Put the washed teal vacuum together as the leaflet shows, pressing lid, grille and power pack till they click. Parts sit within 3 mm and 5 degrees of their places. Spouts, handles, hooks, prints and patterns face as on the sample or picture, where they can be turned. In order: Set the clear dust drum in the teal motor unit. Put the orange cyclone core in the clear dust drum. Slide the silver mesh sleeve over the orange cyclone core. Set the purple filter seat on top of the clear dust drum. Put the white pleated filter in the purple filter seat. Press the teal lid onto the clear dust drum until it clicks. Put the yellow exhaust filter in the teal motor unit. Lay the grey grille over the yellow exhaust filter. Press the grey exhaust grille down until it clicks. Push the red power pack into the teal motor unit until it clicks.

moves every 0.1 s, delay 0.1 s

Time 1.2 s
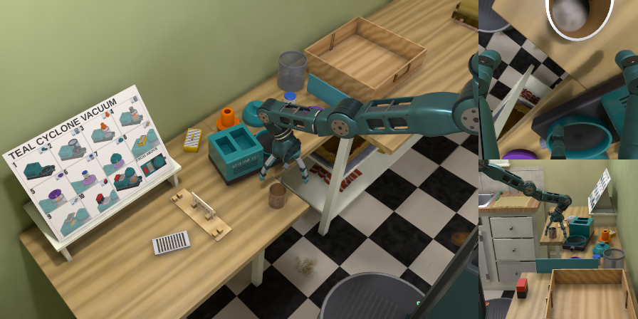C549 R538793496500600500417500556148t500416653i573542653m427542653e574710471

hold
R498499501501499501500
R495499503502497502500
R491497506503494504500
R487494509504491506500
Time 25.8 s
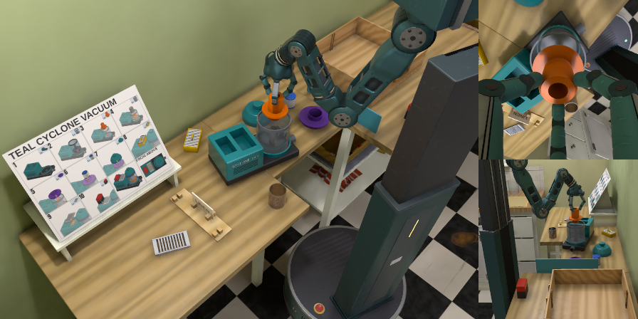C549 R530742533499600500575501434044t500469652i526515652m474515652e582737509

R500509499
R500515499
R500519500
R500520500
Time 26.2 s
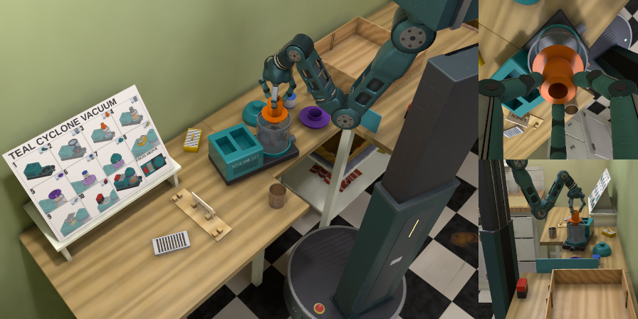C549 R530747532500600499575499434044t500469652i526515652m474515652e585738508

R501517500
R501513500
R500510500
R500508500
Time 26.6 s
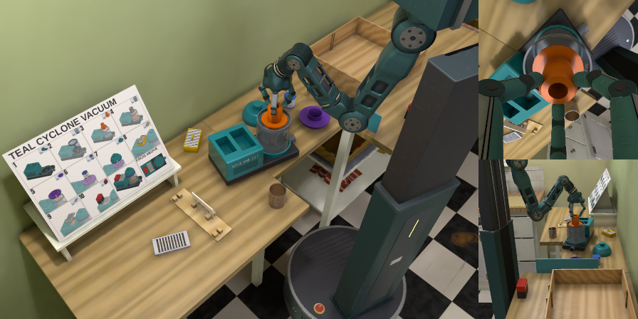C549 R530754532500600499575499434044t500469652i526515652m474515652e590740506

R500507500
R500507500
R500508500
R500512500
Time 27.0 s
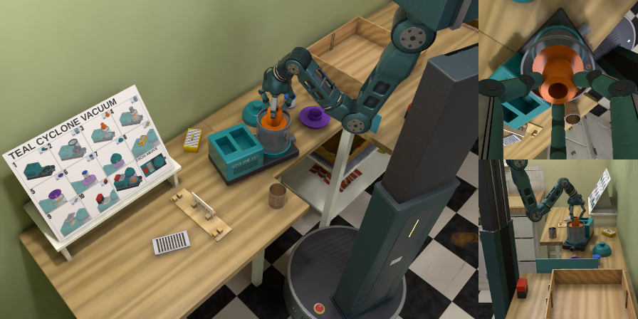C549 R530758532500600499575500434044t500469652i526515652m474515652e593740505

R500515500
R500517500
R501518500
R501516500
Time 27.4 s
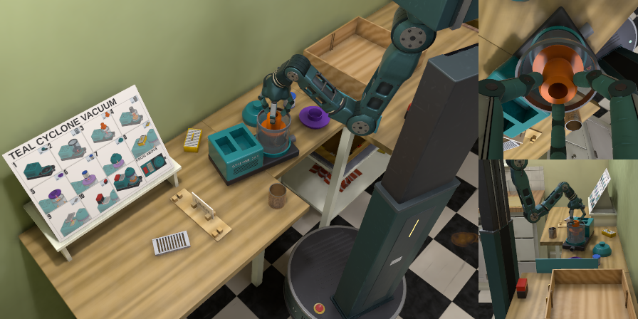C549 R530765533500600499575499434044t500469652i526515652m474515652e596741504

R500514499
R500510499
R500506500
hold
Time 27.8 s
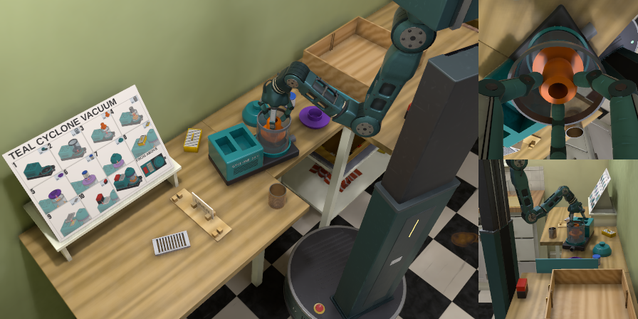C549 R530770532500600499575500434044t500469652i526515652m474515652e600742503

R500501500
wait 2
Rt500507498i490494496m510494496
R500498500t500502499i497498499m503498499
Rt500499500i501500500m499500500
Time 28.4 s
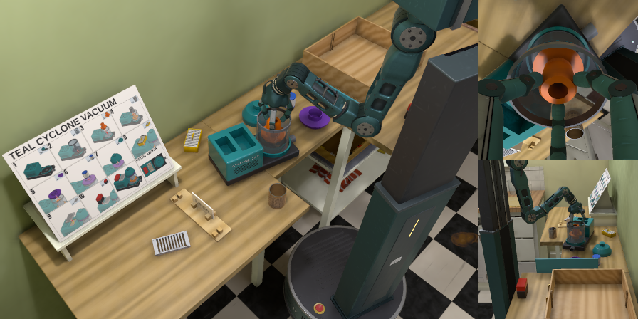C549 R530771532500600499575500434044t500469652i526515652m474515652e600742503

R500497500t500499500i501501500m499501500
R500496500t500499500i501501500m499501500
R500496500i502501500m498501500
Rt500498500m498501500
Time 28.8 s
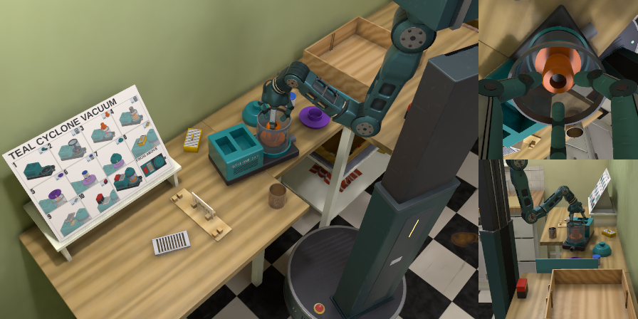C549 R530770532500600499575500434047t500468652i528516652m473516652e600742503

Rm498501500
hold
hold
R500492500i501500500
R500485500t500496500i504502500m497502500
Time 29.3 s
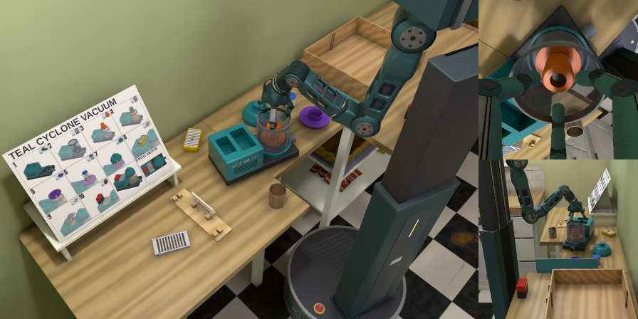C549 R530769532500600499575499434051t500466652i529517652m471517652e599742503

R500482500t500491500i508505500m492505500
R500483500t500488500i511506500m489506500
R500489500
hold
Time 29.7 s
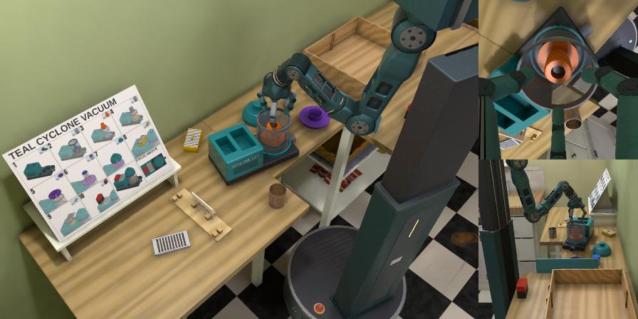C549 R530762532500600500575500434071t500456652i538522652m462522652e596741504

hold
hold
B500500501
B496500509
B490500525
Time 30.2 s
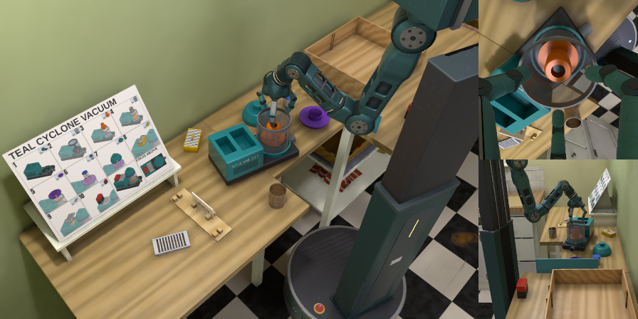C549 R530761532500600499575500434077t500453652i540523652m459523652e595741504

B483499543
R501499496 B479499556
B475499563
B474498566
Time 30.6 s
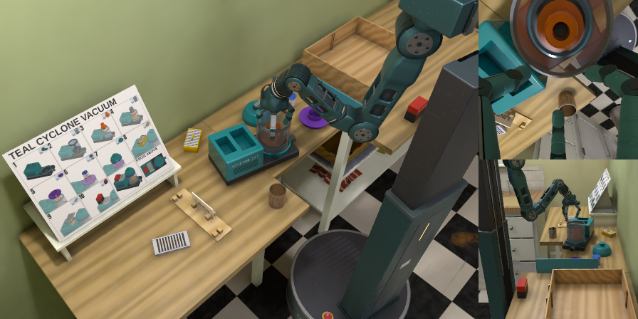C549 R528761513500600499583499445077t500453652i541523652m459523652e596741496

B475498564
R500500501 B478499554
B483499540
B490500526
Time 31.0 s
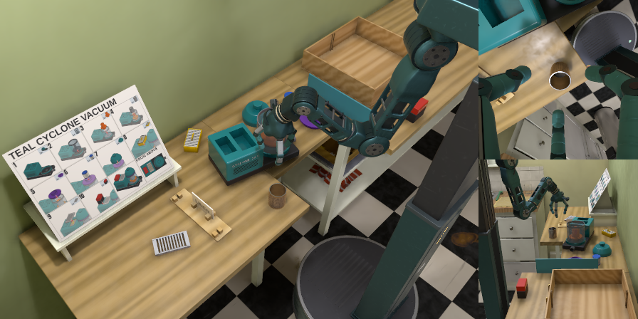C549 R529761486500600500592500461077t500453652i541523652m459523652e599741482

R499500502
R499501504
hold
hold
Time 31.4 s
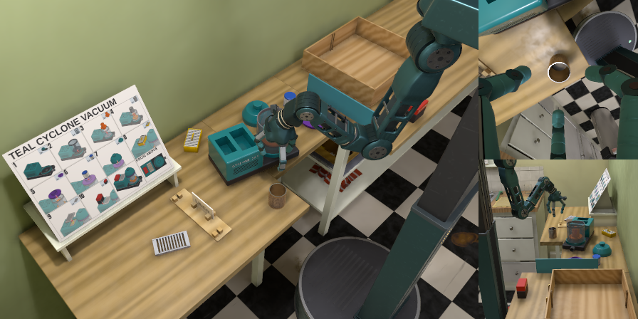C549 R530761483500600500593500464077t500453652i541523652m459523652e600741479

hold
R501499498
hold
hold
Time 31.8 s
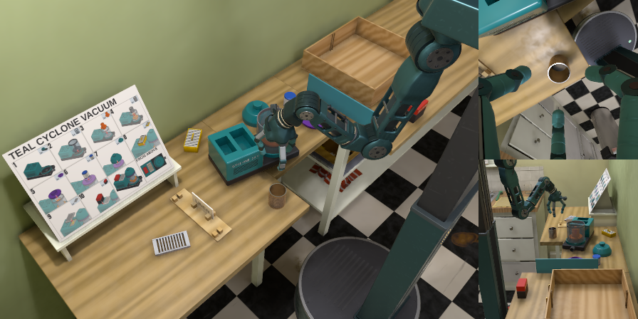C549 R530761483500600500593500463077t500453652i541523652m459523652e600741479

hold
R501500495500498500500
R502502488500496500500
R504509483500494500500
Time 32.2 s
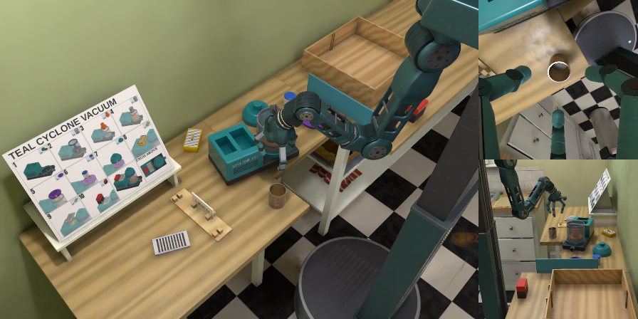C549 R530761481500600499594500465077t500453652i541523652m459523652e600741479

R504518483500494500500
R503529486500495500500
R502538490500496500500
R502539494500497501500
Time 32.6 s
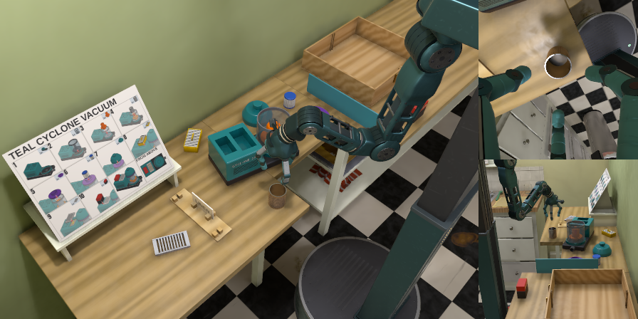C549 R531771475501600500596499473077t500453652i541523652m459523652e606742478

R501534497
R500525499
R500517500
R500509500
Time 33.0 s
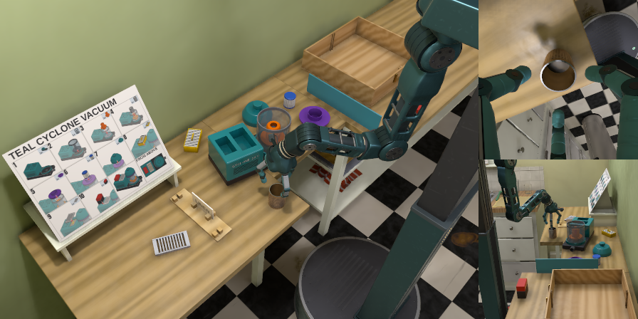C549 R532785473500600500597500475077t500453652i541523652m459523652e612742479

hold
hold
hold
R500504500t500501500
R501508500t500504500i495497500m505497500
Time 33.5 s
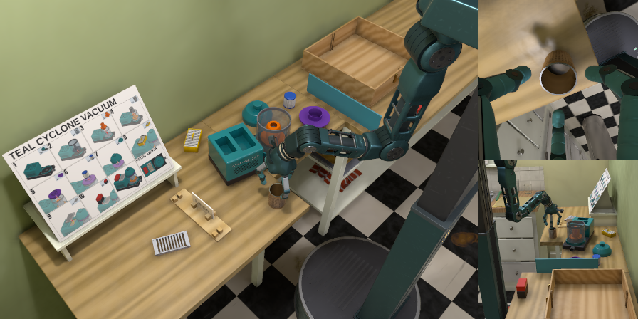C549 R531786473500600500597500475077t500453652i541523652m459523652e613742479

R501512500t500502500i498499500m502499500
R500513500500499500500i498499500m502499500
R500511500t500505500i494496499m506496499
R500508501t500504500i496498500m504498500
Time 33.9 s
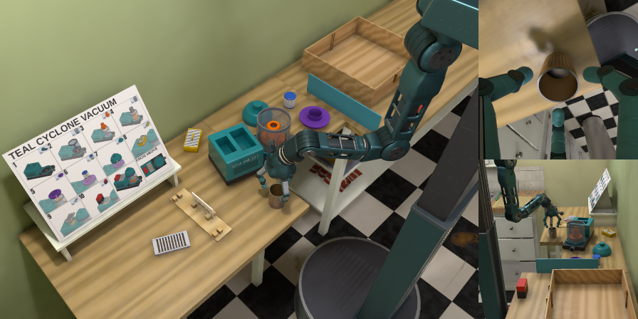C549 R532791473500600500597500476071t500456652i538522652m462522652e613743479

R500505501t500504500i496498500m504498500
R500503500t500504501i497498501m503498501
Rt500504500i497498500m504498500
Rt500505500i496498500m504498500
